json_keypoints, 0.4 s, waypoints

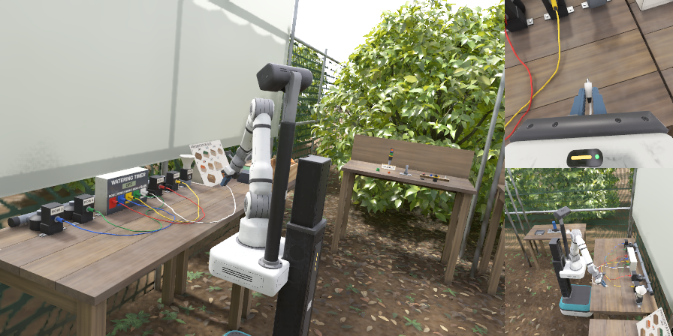R 441 -359 101, 52 -9 -85, -16 -99 1, 13. Base. Camera -535 1355 620, 42 -88 -21, -89 -45 11
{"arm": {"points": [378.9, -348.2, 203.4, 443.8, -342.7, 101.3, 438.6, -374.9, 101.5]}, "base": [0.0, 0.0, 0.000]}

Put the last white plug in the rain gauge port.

{"arm": {"points": [509.8, -433.5, 197.8, 573.3, -422.4, 96.0, 573.7, -442.7, 96.2]}, "base": [0.2, 0.0, 0.000]}
